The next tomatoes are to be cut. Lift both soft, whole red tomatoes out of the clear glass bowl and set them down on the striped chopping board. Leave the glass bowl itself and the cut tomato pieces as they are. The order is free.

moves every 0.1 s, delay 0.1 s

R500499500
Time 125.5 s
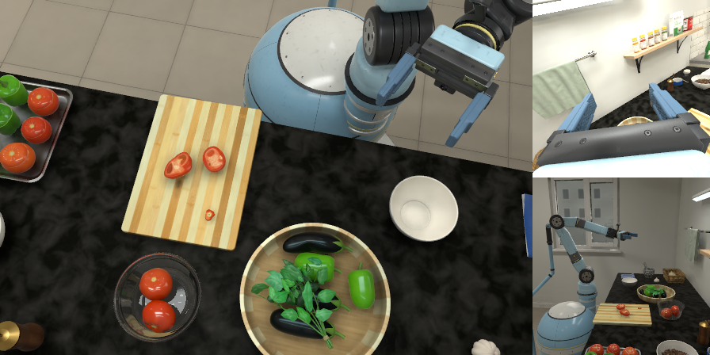C569 R546632321439507421422510562094e569603475

hold
R499499498
R498499495501499500500
R498499492502499500500
R497499489502498501500
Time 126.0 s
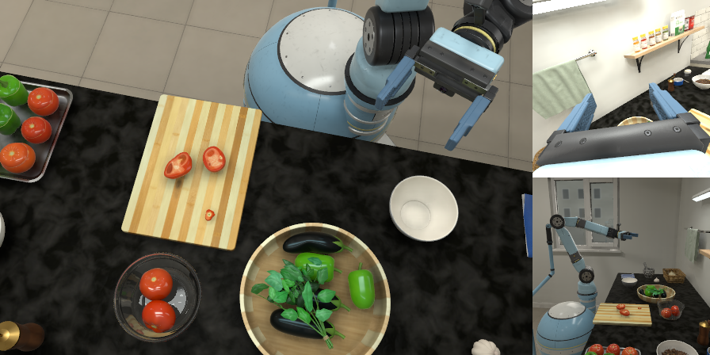C569 R546632320439508421422509561094e569602474

R496500485502497501500e504495488
R495500482503497501500e505494485
R494501479504497501500e504493481
R492502476505496501500e503492479
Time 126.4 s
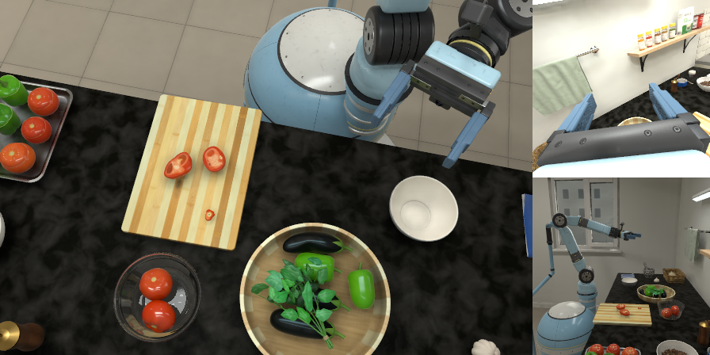C569 R544632313442510419419506559094e571600469

R491503473505496501500e503492476
R489503471505495501500e503491473
R487504469506495502500e503492471
R485506468507495502500e502492469
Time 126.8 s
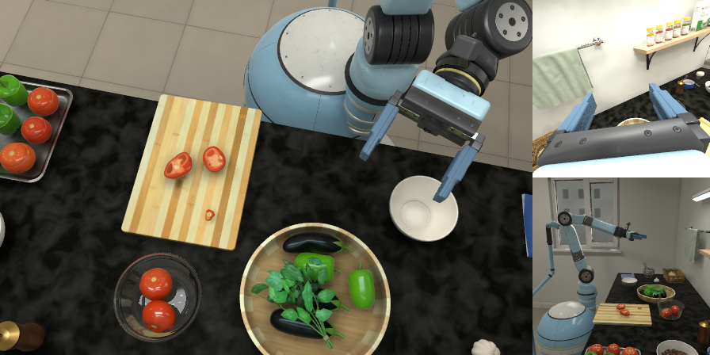C569 R540634300447516417416500554094e572597459

R483509467507494502500e502492466
R480510467508493502500
R478512466508494503500
R475514466509493503500
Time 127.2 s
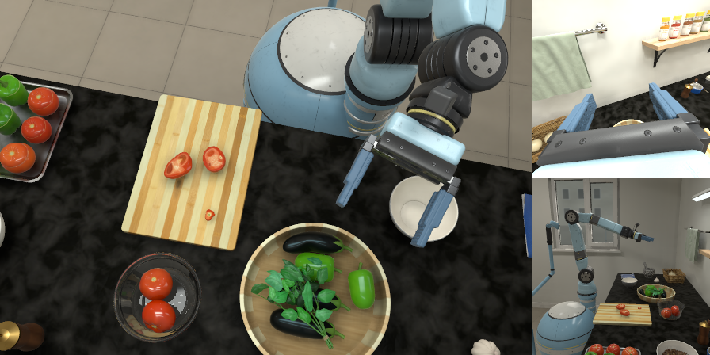C569 R532638286454524415411491545094e573593444

R473518467509493503500
R470519470509493503500
R469522471510493503500
R466524473511493503500
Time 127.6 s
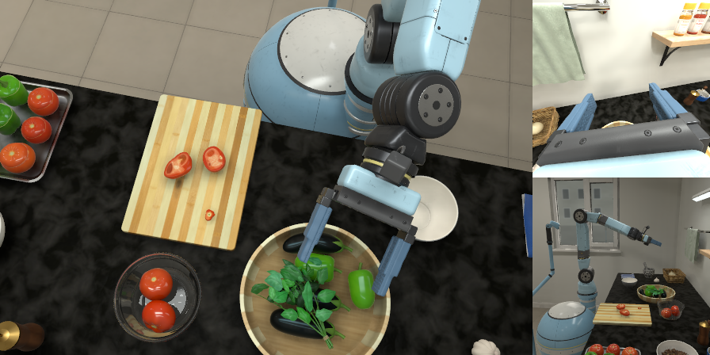C569 R520647272461534414408481534094e572591426

R465526475512492503500
R463528479512492503500
R462530482512492503500
R460533486512493502500
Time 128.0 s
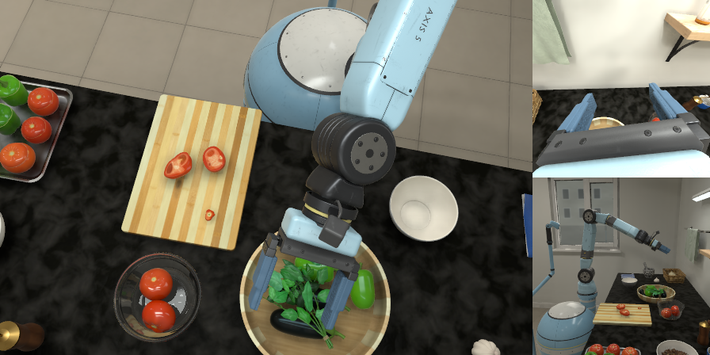C569 R504659261469548418406472519094e569593406

R460534490513493502500
R460535494514492502500
R460537498514492501500
R460538502514493501500
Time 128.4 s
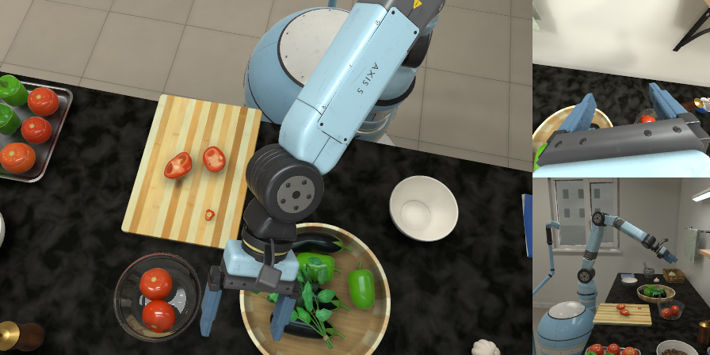C569 R487675257477563426406467502094e563597387

R462537505514493500500e484517461
R463536509514493500500e484519462
R465536512514493500500e483520465
R466534515514493499500e481520468
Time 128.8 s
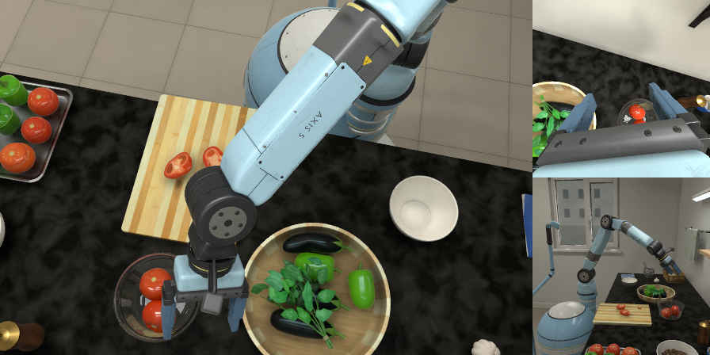C569 R471691260484577438406468485094e555604370

R468533517514494499500e481521470
R470531519513495498500e482521473
R472529520512495498500e482521475
R474527520512495498500e483521477
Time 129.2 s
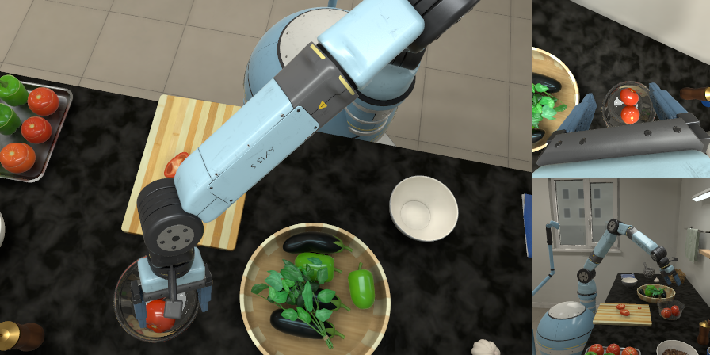C569 R458706267491588454408475471094e547613358

R477525520512495497500e484520479
R480522520511496497500e485519481
R482519519510497498500e487517484
R484517519509497498500e487516486
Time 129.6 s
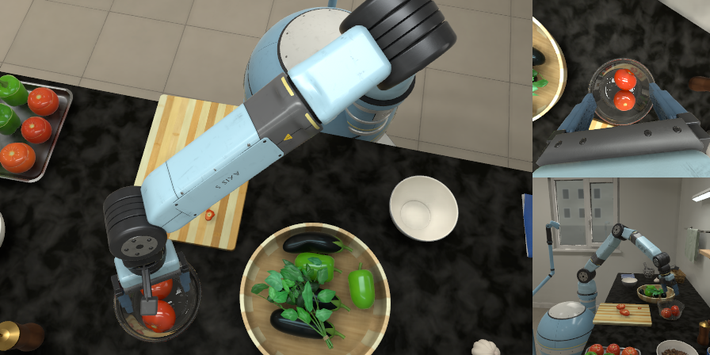C569 R448717276497595469409484461094e540622349

R486515517508497497500e488515488
R488512515507498498500e490513490
R490509513506498498500e492511492
R493508511505498498500e493509493
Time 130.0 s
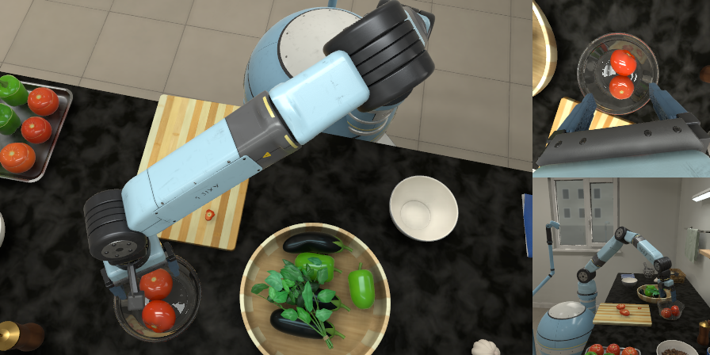C569 R442723283501598480410492456094e535628344

R494506509504499499500e495507495
R496503506503500499500e497505496
R498501503
hold
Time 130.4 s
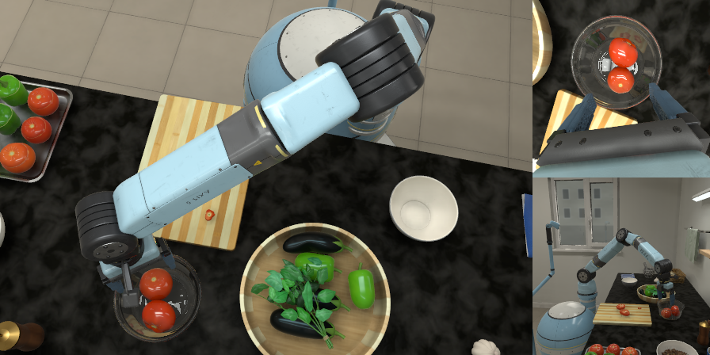C569 R440726286503599485411496455094e533631341

hold
hold
hold
hold
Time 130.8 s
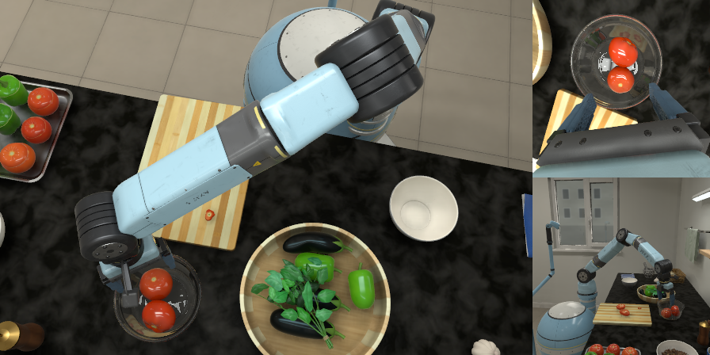C569 R440726286503599485411496455094e533632341

R500497501
hold
hold
hold
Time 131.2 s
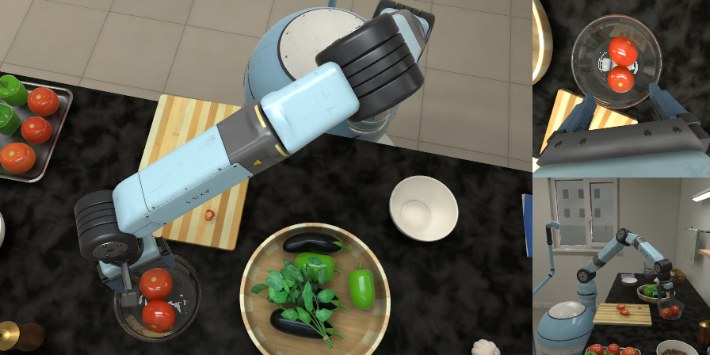C569 R440725286503599485411496455094e533631341

R500502500500500500497
R500507499
R502514497499502500500
R503519496499504500497
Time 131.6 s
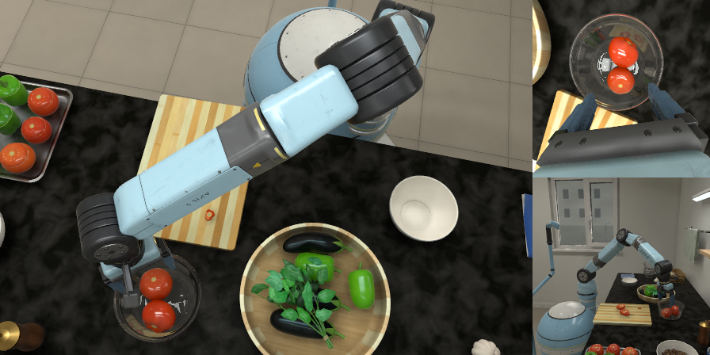C569 R440728286503599485411496455091e533632341

R502525496
R501529496500501500497
R500528497
R501524496500500500497
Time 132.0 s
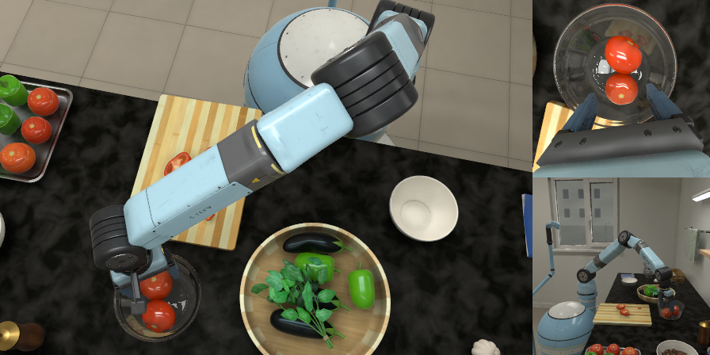C569 R441739284503599485409496458085e532636337

R501520497
R501517498500500500497
R500512499
R500507499
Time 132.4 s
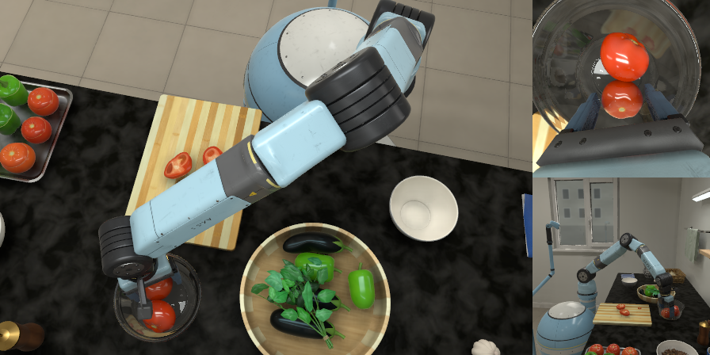C569 R442748283503599485409496458079e530640334

R500503499
hold
hold
R499499501500500500497
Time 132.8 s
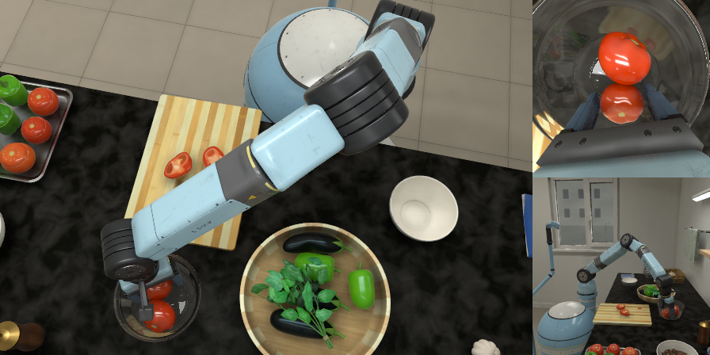C569 R442750282503599485409496458079e530641334

hold
R500499501500500500497
R500498500
R500498500500500500497
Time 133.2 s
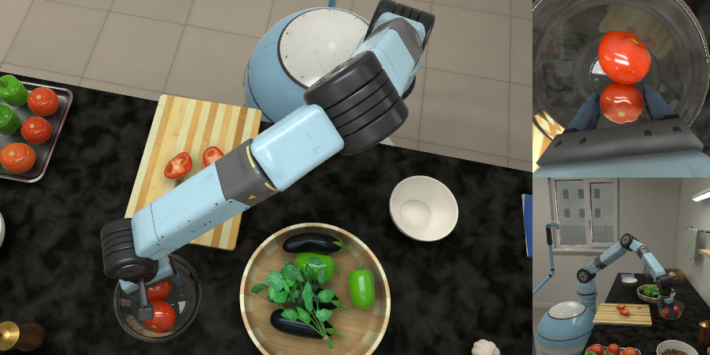C569 R442750282503599485409496458073e530641334

hold
R500499500500500500497
hold
R500499500500500500497
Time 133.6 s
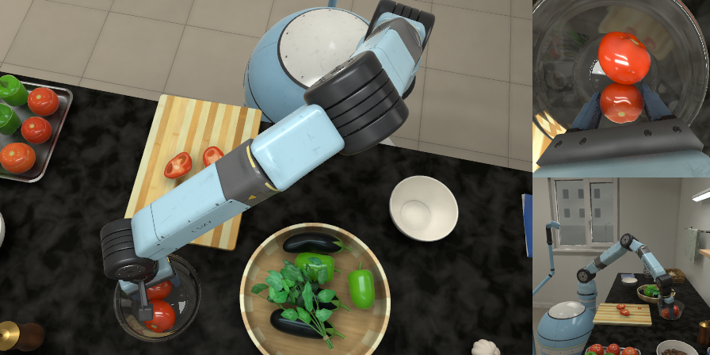C569 R442750282503599485409496458068e530641334

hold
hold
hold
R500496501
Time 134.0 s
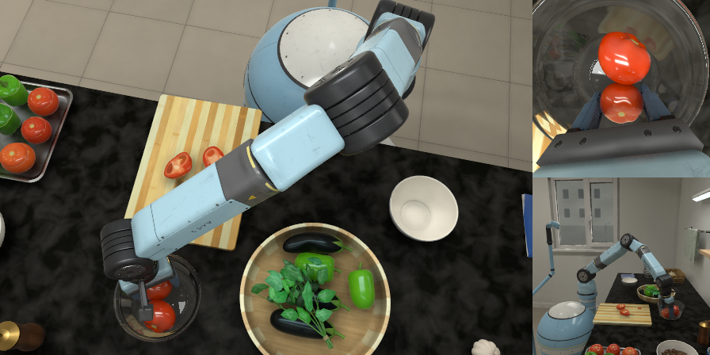C569 R442750282503599485409496458066e530641334

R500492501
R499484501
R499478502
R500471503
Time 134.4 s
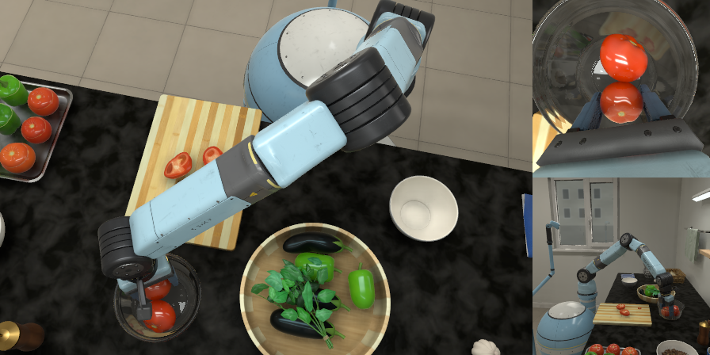C569 R441746282503599485409496458067e530640334

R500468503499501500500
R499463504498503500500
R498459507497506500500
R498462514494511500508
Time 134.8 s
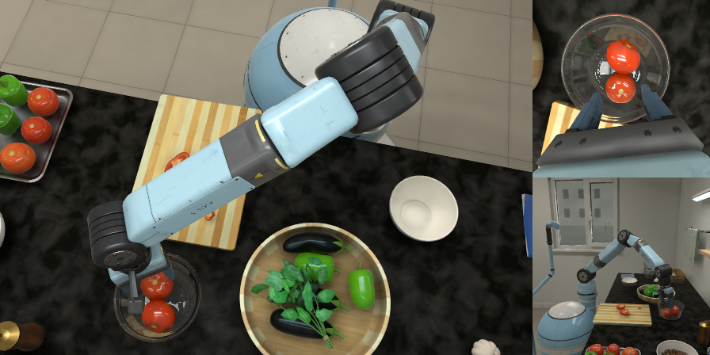C569 R441731284502598483408495461068e533634338

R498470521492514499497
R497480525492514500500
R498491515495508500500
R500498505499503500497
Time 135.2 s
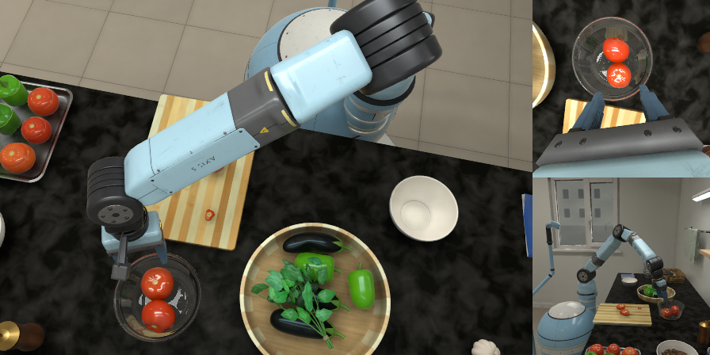C569 R440720292498596472402492480063e537624347

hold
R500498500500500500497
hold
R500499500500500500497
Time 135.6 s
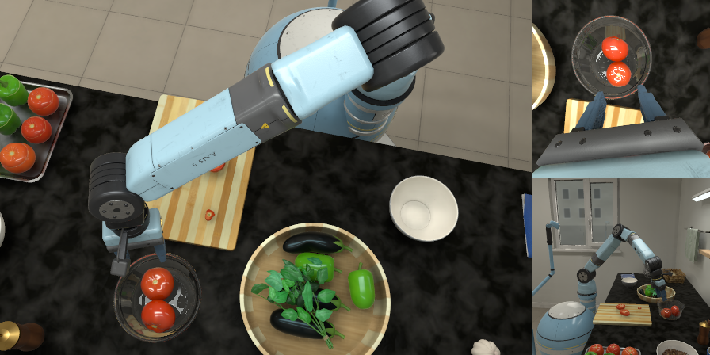C569 R440720293498596472402492481057e537623348

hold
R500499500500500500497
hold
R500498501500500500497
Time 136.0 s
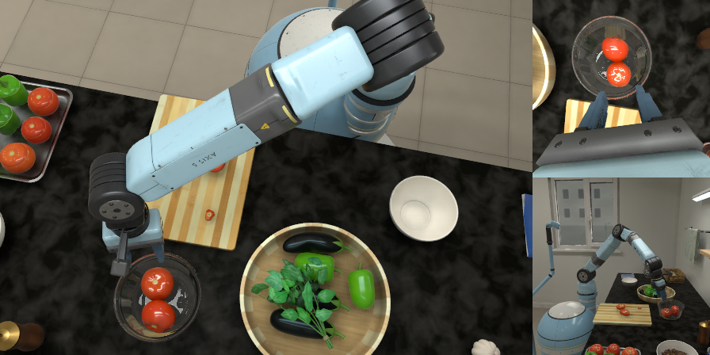C569 R441721292498596472402492481051e537623348

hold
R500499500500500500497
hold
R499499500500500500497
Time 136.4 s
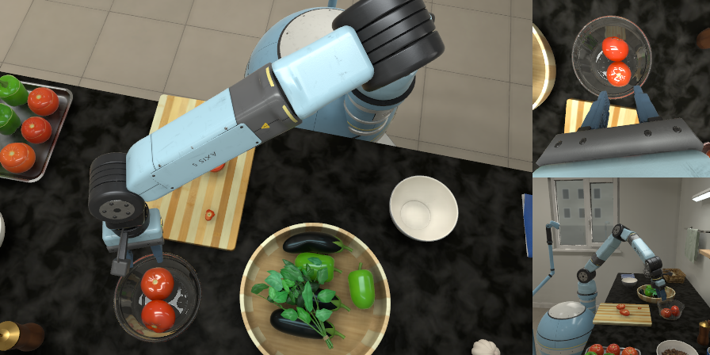C569 R441720292498596472402492481045e537623348

R499498501500500500533
R500500500500499500500
R501501497501498500500
R500504494503495500500
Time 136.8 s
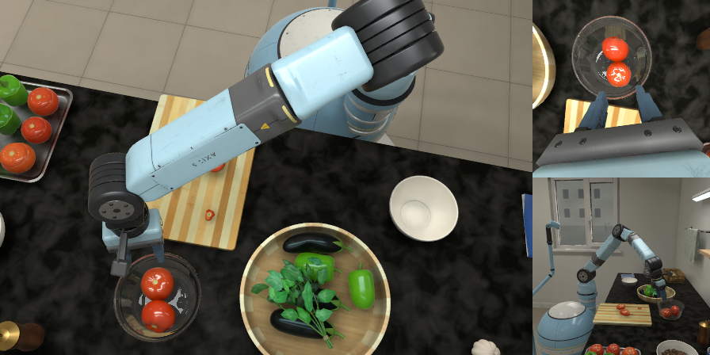C569 R441721292498596472402492480055e537623348

R501507491505491500500
R501509490506489500500
R501508489507488500500
R500507491506490500500
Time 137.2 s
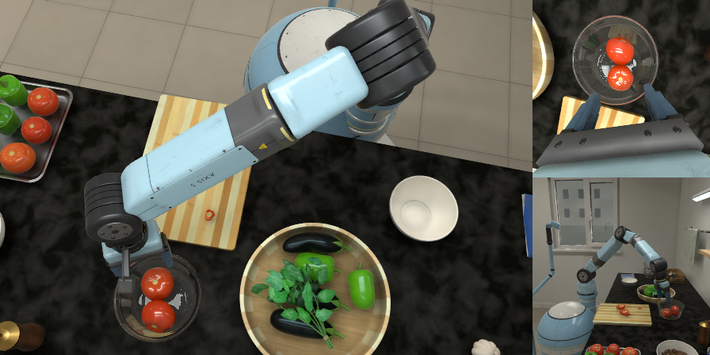C569 R441724288501598480406494466078e536627344

R500504494503494500500
R500501498501497500500
hold
R500499500
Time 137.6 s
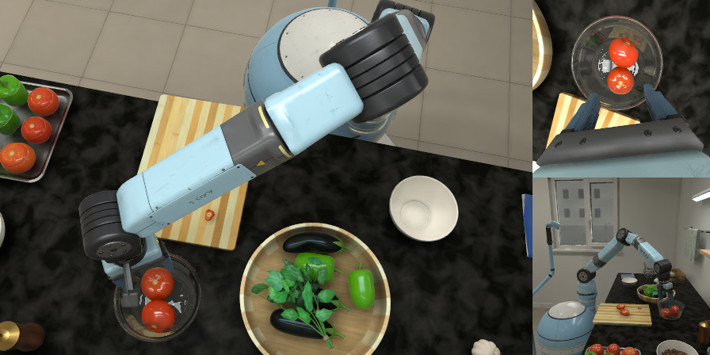C569 R441726286503599484409496458078e534631341

hold
hold
R500501500
R500504500
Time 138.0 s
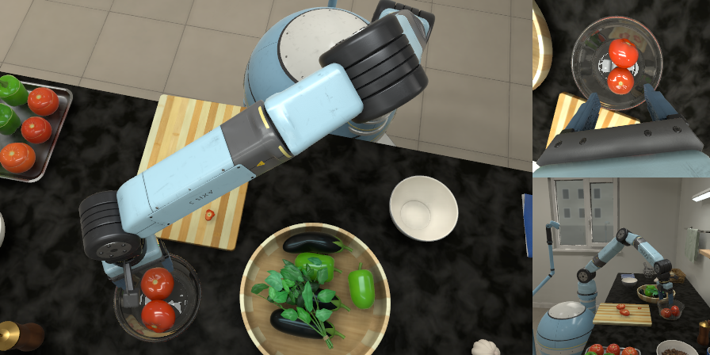C569 R441726286503599484409496458078e534631341

R500510499500501499500
R501517498499503499500
R501524497499503499500
R501527496
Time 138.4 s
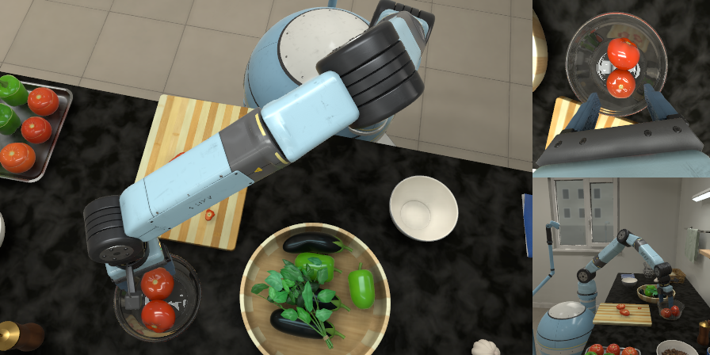C569 R441732285503599484408496461078e533633339

R501528496
R501525497
R501522497
R501517497
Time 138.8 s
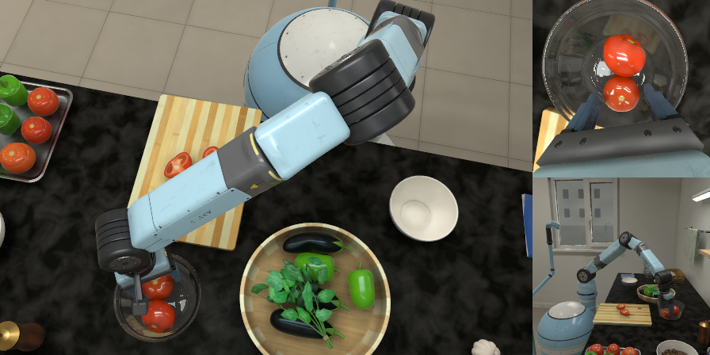C569 R442744283504599484408497462078e531638336

R501513497
R500509498
R499505499
hold
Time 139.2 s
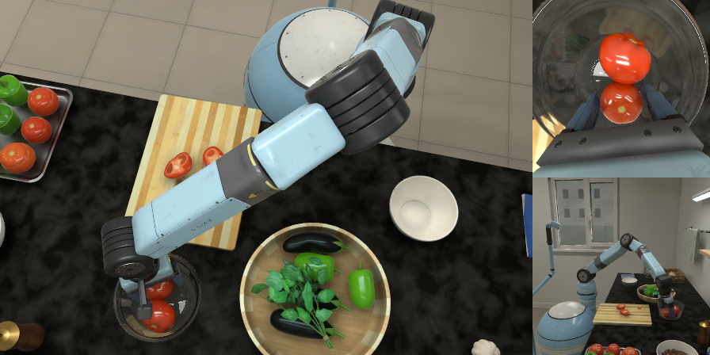C569 R442750282503599484408497461078e530641334

hold
R500499500500500499497
hold
R500499501500500500497
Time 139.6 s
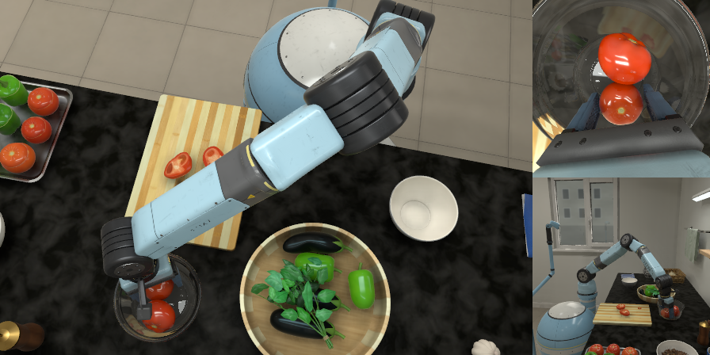C569 R442750282504599484408498461075e530641334

hold
R500498500500500500497
hold
R500499500499500500497
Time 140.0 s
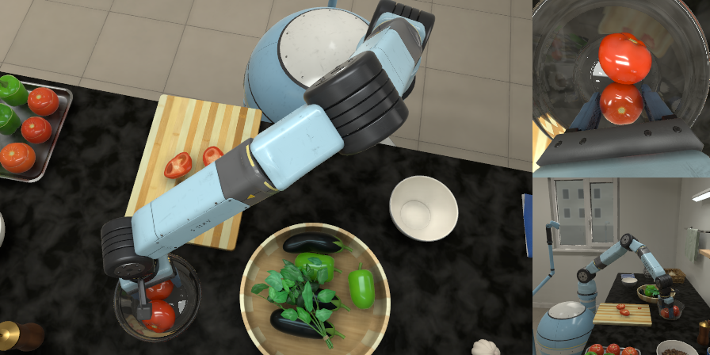C569 R442750282504599484408497461069e530641334

hold
R500499501500500500497
hold
hold
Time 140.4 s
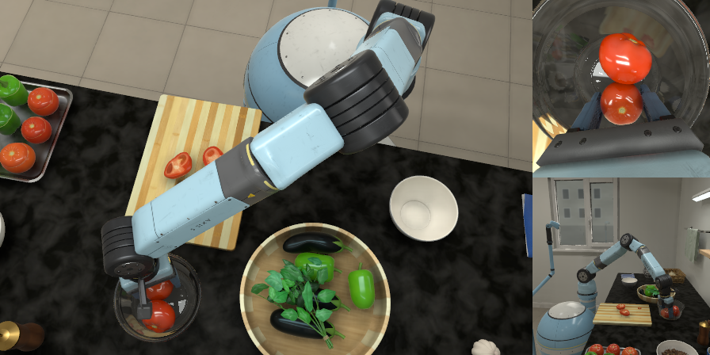C569 R442750282504598483408497461066e530641334

hold
R499495501
R499491501
R499483502
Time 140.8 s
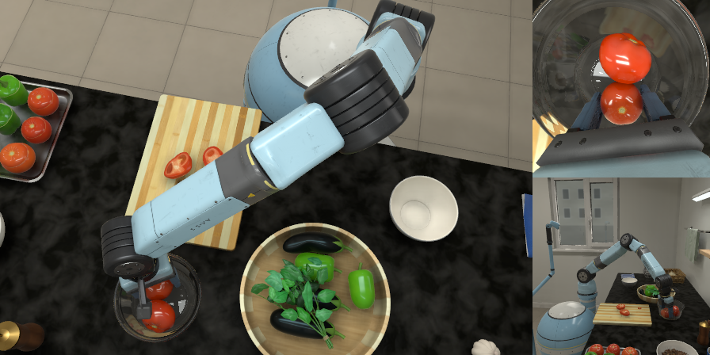C569 R442749282504598483408497461066e530641334

R500476502
R500469503
R499465503500501500500
R498461504498506500500
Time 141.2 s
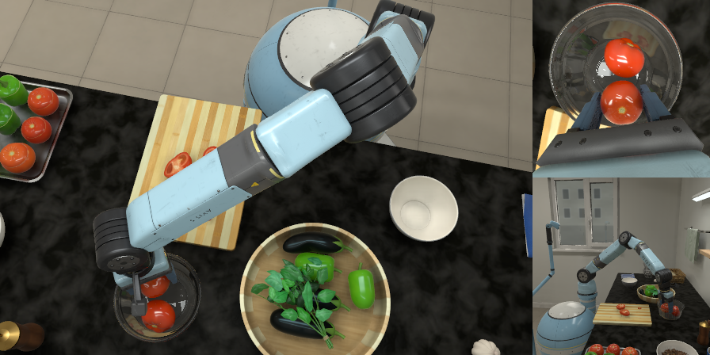C569 R442739283504598483408497461066e531637336

R498462507496511501500
R498467511495514501500
R498474515494517502500
R498482519494518502500
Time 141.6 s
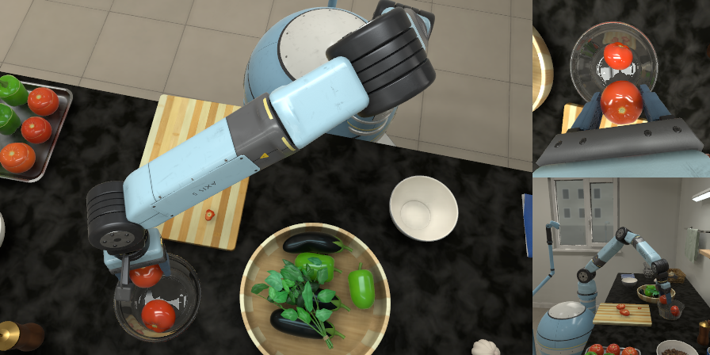C569 R441724287499597477403494478066e536629342

R498488521494518502500
R497493521494518501500
R498496521494518501500
R497498521494518502500
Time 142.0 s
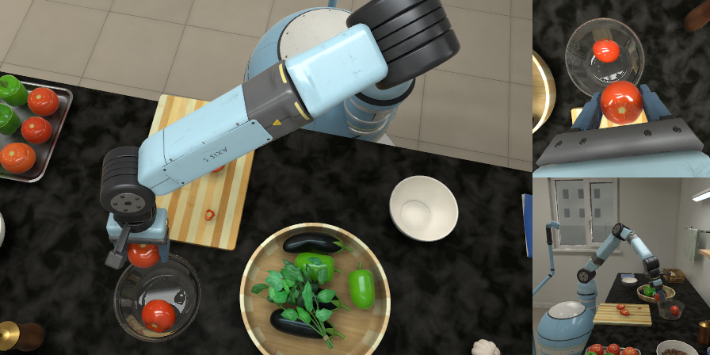C569 R440720295489595469401491506066e542622348

R498499521494517502500
R498500520493517502500
R497502520493518502500
R498503520494518502500
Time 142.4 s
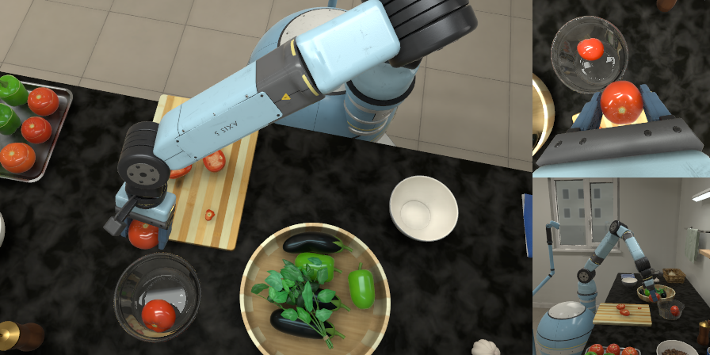C569 R439721304478591464406490533066e546617353

R498504520494518502500
R498505521494518501500
R497507521494518501500
R497509520494518502500
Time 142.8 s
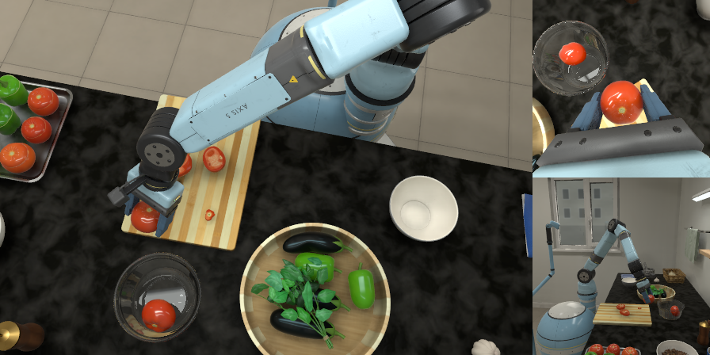C569 R438723313466587464419492557066e549613357

R498511521494518502500
R498514522494518502500
R498517521494517502500
R498519518495515501500
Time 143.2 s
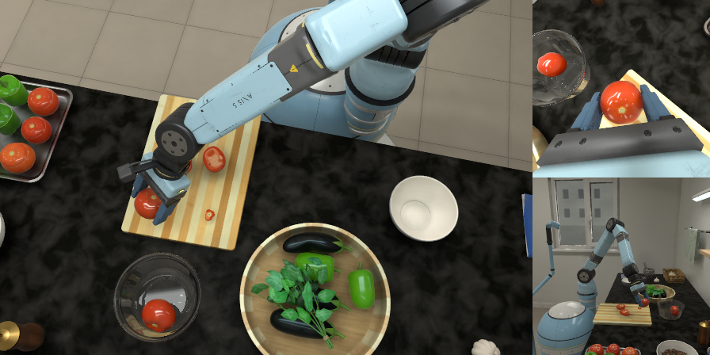C569 R437729321454582467437497578066e549612360

R499519515496512501500
R500515510498507501500
R500508506
R500503502
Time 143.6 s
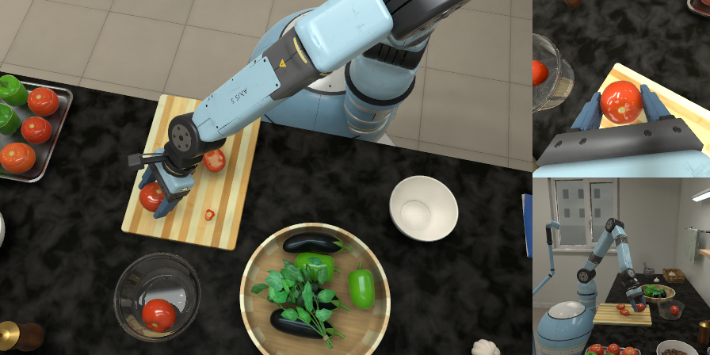C569 R437737327448580470449500586066e546612361

hold
R500499501
hold
hold
R500501500
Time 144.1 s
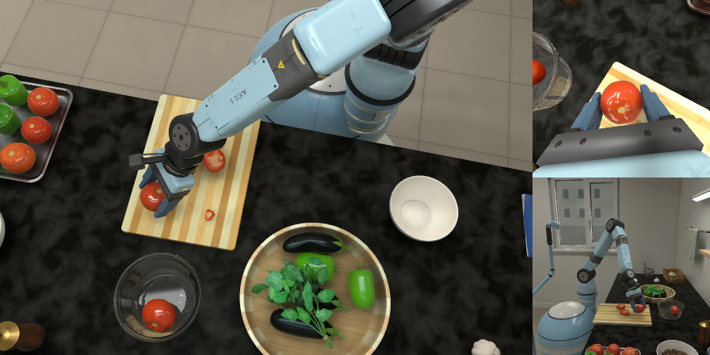C569 R437737327449580470449500586066e545612360

R500504500
R500509500499500500500
R500512500
R500511500
